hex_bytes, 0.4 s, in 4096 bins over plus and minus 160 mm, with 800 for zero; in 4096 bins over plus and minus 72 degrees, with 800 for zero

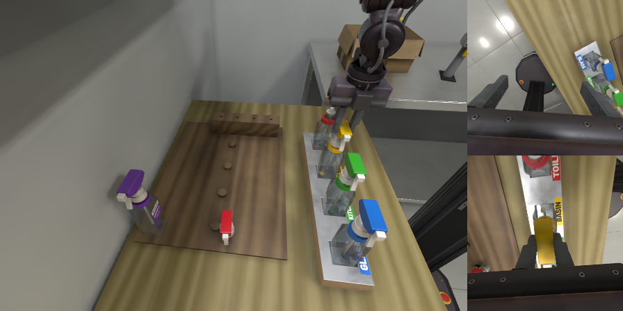R 261 355 450, 0 100 0, 99 0 -15, 24. L 363 177 52, 0 100 0, -74 0 67, 110. Base. Camera 562, -1 70 71, 100 2 0

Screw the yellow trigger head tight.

8047F48007F37FD8069E2800800800800800800000800800800
